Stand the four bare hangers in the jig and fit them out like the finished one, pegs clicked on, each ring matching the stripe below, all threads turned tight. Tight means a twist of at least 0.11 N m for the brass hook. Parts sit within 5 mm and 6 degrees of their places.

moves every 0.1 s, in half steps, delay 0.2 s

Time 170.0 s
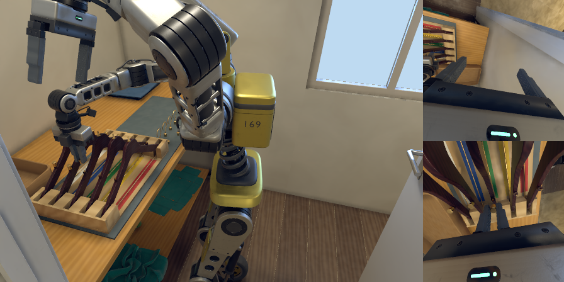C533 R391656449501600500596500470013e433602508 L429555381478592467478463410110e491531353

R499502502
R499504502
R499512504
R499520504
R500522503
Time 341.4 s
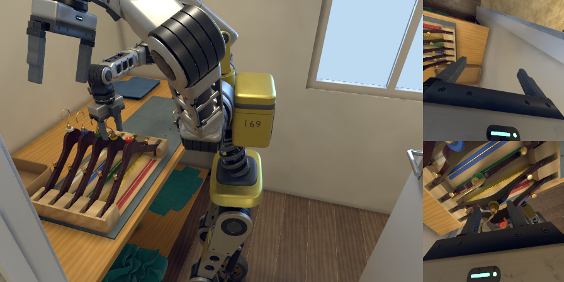C533 R414642471500600500521500598055e439590538 L429555381478592467478463410110e490531353

R500500500500388500500
R500500500500420500500
R502500501500458500460
R500500500500482500460
R500500500500496500460
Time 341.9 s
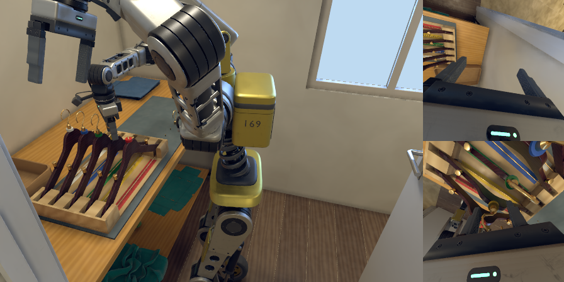C533 R414642471500600500444500583055e439591538 L429555381478592467478463410110e490531353

R500500500500500500481
hold
hold
R500500500500510500500
R500500500500550500500e500492497
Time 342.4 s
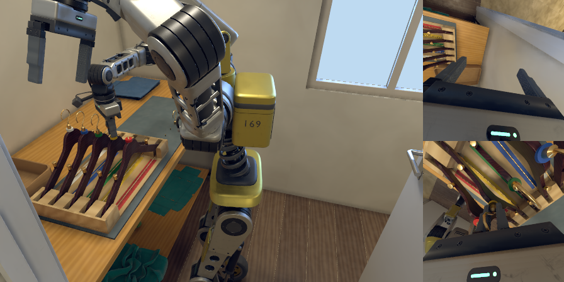C533 R414642471500600500440500580013e439591538 L429555381478592468478463410110e490531353

R500500500500594500500
R500500500500616500500
R500500500500620500500
R500500500500620500500e500494500
R500500500500620500500
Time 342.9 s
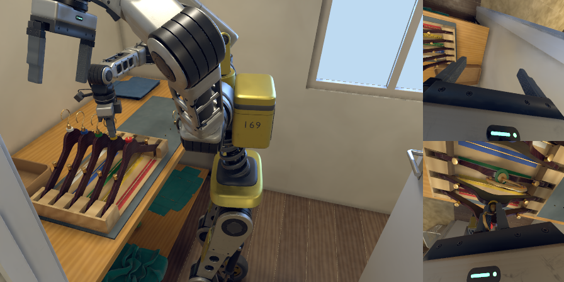C533 R414642471500600500506500600013e439591538 L429555381478592468478463410110e490531353

R500500500500620500500
R500500500501620498500
R500500500501620498500e500496500
R502500501501620498500
R502500501501620498500
